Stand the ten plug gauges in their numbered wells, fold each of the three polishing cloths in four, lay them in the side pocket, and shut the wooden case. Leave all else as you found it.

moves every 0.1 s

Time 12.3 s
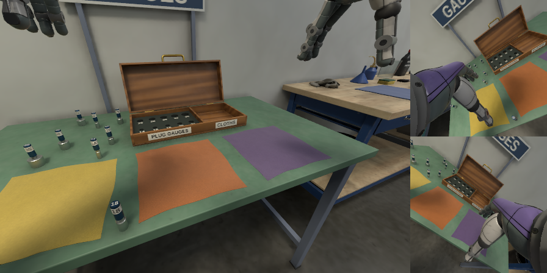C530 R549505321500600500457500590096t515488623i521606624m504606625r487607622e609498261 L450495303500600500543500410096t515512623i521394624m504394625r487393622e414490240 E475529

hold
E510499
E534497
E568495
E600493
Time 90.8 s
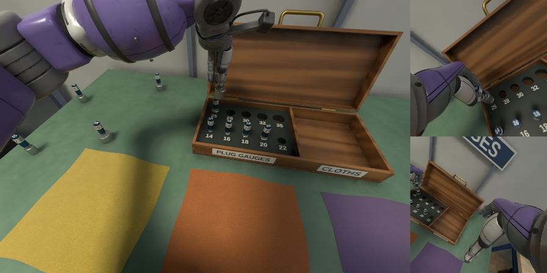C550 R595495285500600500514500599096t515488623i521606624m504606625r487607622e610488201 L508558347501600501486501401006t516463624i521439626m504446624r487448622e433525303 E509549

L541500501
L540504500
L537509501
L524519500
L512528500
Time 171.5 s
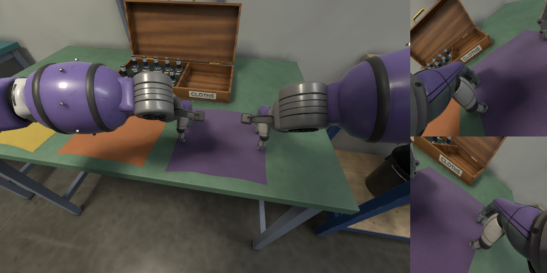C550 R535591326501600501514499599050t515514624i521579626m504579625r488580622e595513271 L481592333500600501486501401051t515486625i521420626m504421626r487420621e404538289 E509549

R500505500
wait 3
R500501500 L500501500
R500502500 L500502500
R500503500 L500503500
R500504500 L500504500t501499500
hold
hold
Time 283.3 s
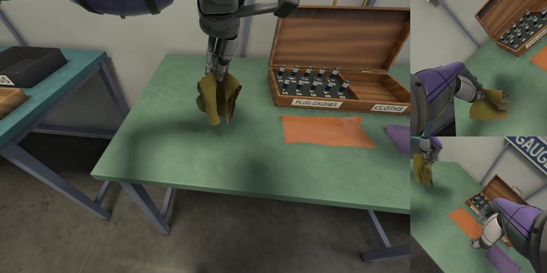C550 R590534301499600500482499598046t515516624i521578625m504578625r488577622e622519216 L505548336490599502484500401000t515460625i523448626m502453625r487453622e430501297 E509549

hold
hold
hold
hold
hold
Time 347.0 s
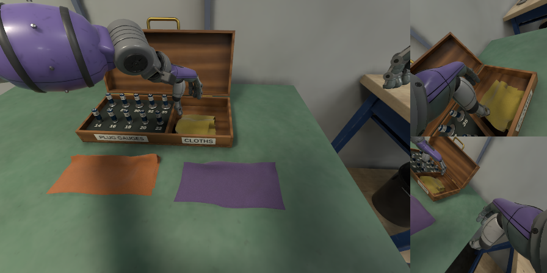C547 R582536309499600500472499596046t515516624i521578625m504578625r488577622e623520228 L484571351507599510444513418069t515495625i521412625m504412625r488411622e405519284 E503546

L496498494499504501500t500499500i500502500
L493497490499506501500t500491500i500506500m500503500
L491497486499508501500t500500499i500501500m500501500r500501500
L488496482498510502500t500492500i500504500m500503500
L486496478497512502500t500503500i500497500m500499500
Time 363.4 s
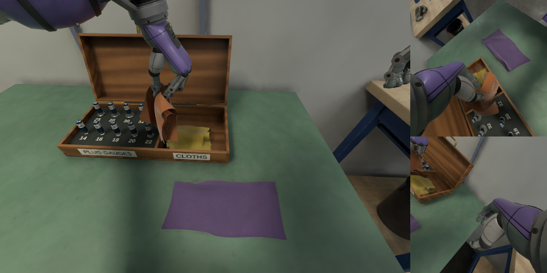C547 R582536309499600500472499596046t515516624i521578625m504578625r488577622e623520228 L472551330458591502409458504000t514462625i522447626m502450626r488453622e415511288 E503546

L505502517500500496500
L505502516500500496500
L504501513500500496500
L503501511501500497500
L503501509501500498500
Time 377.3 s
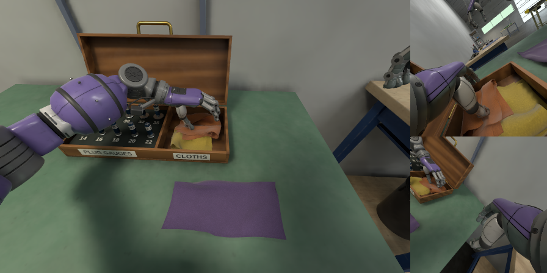C547 R582536309499600500472499596046t515516624i521578625m504578625r488577622e623520228 L495585345544590503410544495070t515496625i521411625m504411625r487410622e412555284 E503546

L499501505
L499500506
L500500506
L500500506
L500500505
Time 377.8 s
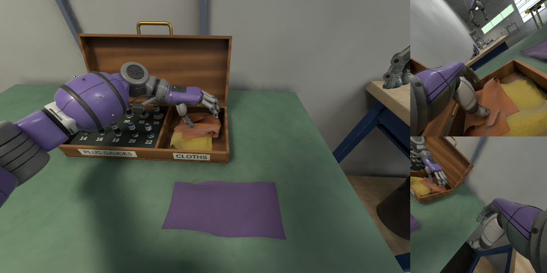C547 R582536309499600500472499596046t515516624i521578625m504578625r488577622e623520228 L494585348544590503410544495070t515496625i521411625m504411625r487410622e414554286 E503546

L499500506
L499500506
L499501506
L499500506
L499500506
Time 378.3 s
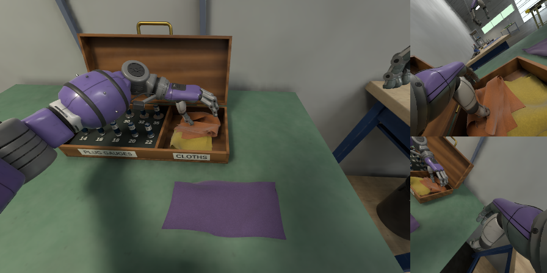C547 R582536309499600500472499596046t515516624i521578625m504578625r488577622e623520228 L494585352544590503410544495070t515496625i521411625m504411625r487410622e416554287 E503546

L499500505
L499500505
L499500506
L499500506
L499500506
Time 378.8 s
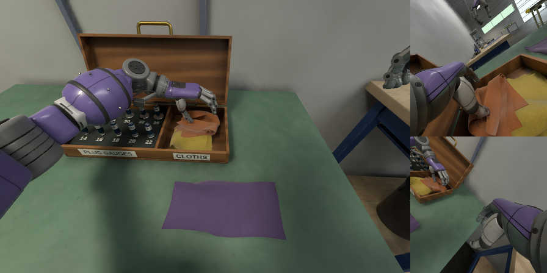C547 R582536309499600500472499596046t515516624i521578625m504578625r488577622e623520228 L493585354544590503410544495070t515496625i521411625m504411625r487410622e419554289 E503546

L499500506
L499500506
L499500505
L499500505
L499499506
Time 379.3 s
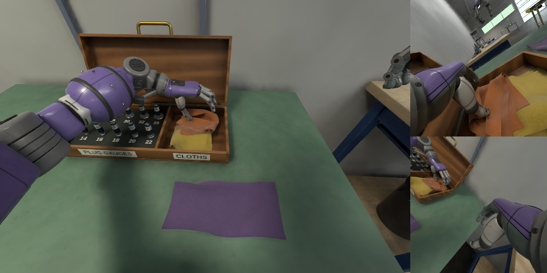C547 R582536309499600500472499596046t515516624i521578625m504578625r488577622e623520228 L492585358544590503410544495070t515496625i521411625m504411625r487410622e422553290 E503546

L500499506
L499497505
L499496504
L499495503
L500495502
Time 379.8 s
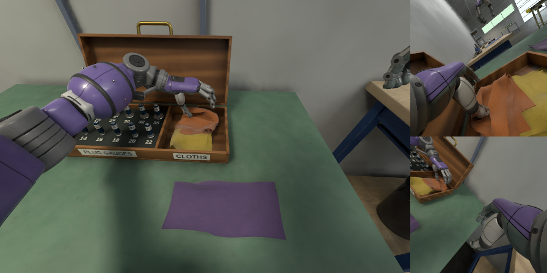C547 R582536309499600500472499596046t515516624i521578625m504578625r488577622e623520228 L492584360544590503410544495070t515496625i521411625m504411625r487410622e424551292 E503546

L500495501499500500500
L500495500
L500494500
L500494499
L500494499
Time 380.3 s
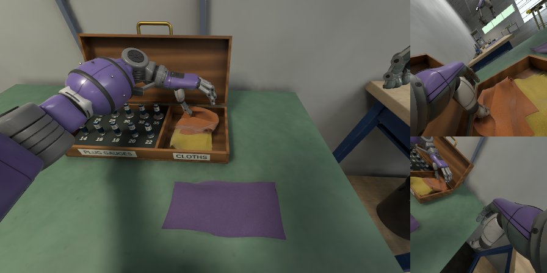C547 R582536309499600500472499596046t515516624i521578625m504578625r488577622e623520228 L492581360544590502410544494070t515496625i521411625m504411625r487410622e424550292 E503546

L500495499
L501495498
L501495498
L500494498
L499494498
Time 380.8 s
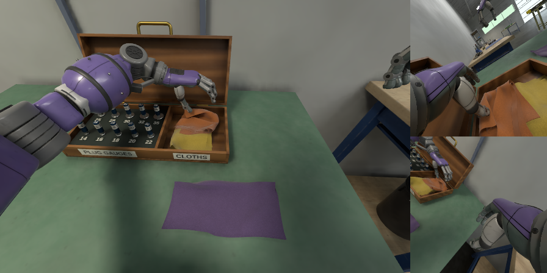C547 R582536309499600500472499596046t515516624i521578625m504578625r488577622e623520228 L492578359544590502410544494070t515496625i521411625m504411625r487410622e423549292 E503546

L500495498
L501495498
L501495498
L500494497e495495500
L500494497
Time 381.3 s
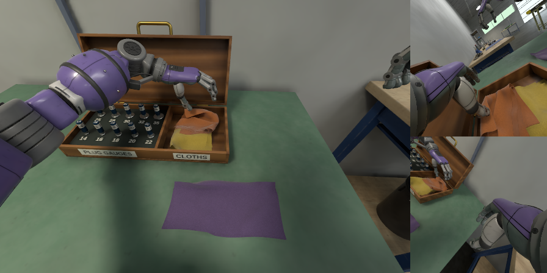C547 R582536309499600500472500596046t515516624i521578625m504578625r488577622e623520228 L492575357544590502410544494070t515496625i521411625m504411625r487410622e421548291 E503546

L500494498
L500495498
L500495498
L500495498
L501495498
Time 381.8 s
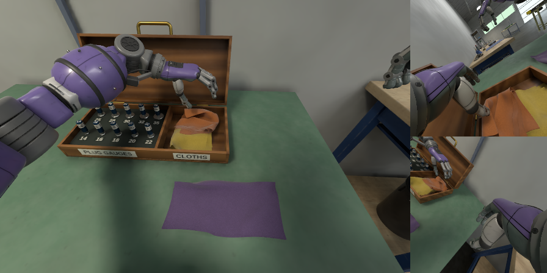C547 R582536309499600500472499596046t515516624i521578625m504578625r488577622e623520228 L492572356544590503410544494070t515496625i521411625m504411625r487410622e420546291 E503546

L501495498
L500494498
L500494498
L500495498
hold
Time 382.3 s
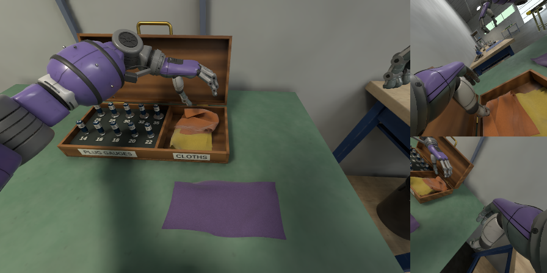C547 R582536309499600500472499596046t515516624i521578625m504578625r488577622e623520228 L493569355544590502410544494070t515496625i521411625m504411625r487410622e418546291 E503546

L500499500
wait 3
L500501500
L499503499
L499505499
L499506499
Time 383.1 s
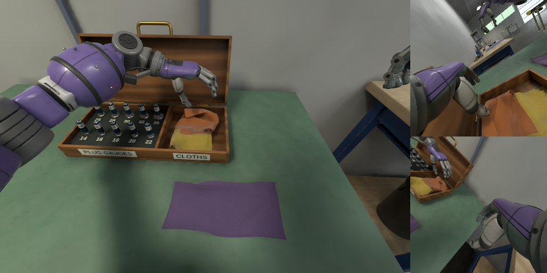C547 R582536309499600500472499596046t515516624i521578625m504578625r488577622e623520228 L493570355544590502410544494070t515496625i521411625m504411625r487410622e418546291 E503546

L500506499
L500506499
L499506500
L499506500
L500505499
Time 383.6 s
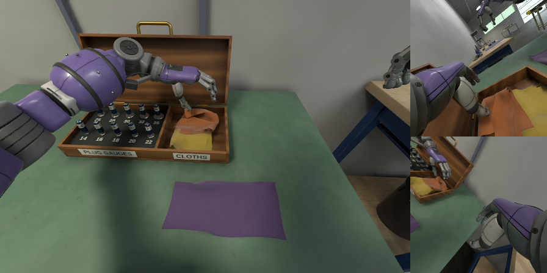C547 R582536309499600500472499596046t515516624i521578625m504578625r488577622e623520228 L492574355544590502410544494070t515496625i521411625m504411625r487410622e418548290 E503546

L500505499
L499506499
L499506499
L499506499
L500506499
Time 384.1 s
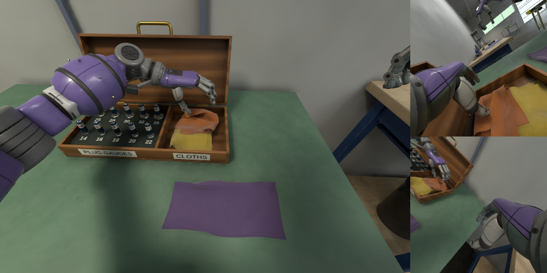C547 R582536309499600500472499596046t515516624i521578625m504578625r488577622e623520228 L492577354544590502410544494070t515496625i521411625m504411625r487410622e417550289 E503546

L500506499
L500505499
L499506500
L499506500
L500506499
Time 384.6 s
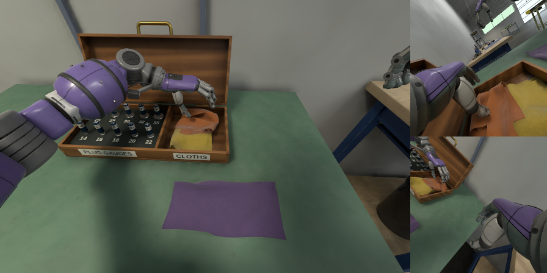C547 R582536309499600500472499596046t515516624i521578625m504578625r488577622e623520228 L492580354544590502410544494070t515496625i521411625m504411625r487410622e418551289 E503546

L500506499
L500506500e500499501
L500505500
L500505500
L500506499
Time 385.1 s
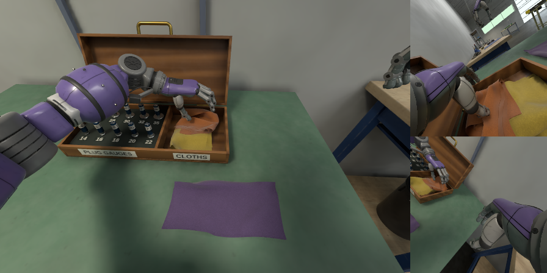C547 R582536309499600500472499596046t515516624i521578625m504578625r488577622e623520228 L492583354544590502410544494070t515496625i521411625m504411625r487410622e417552289 E503546

L500506499
L500506499
L500506499
L500504497
L501502495
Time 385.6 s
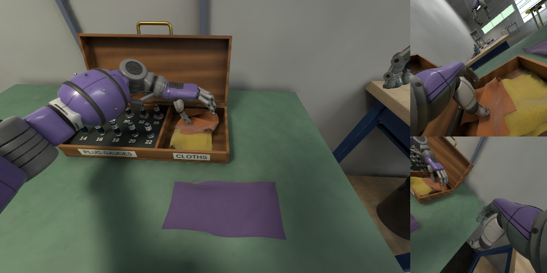C547 R582536309499600500472499596046t515516624i521578625m504578625r488577622e623520228 L492585353544590502410544494070t515496625i521411625m504411625r487410622e417553288 E503546

L500501494
L500501494
L501501495
L501500494
L501500494500501500500
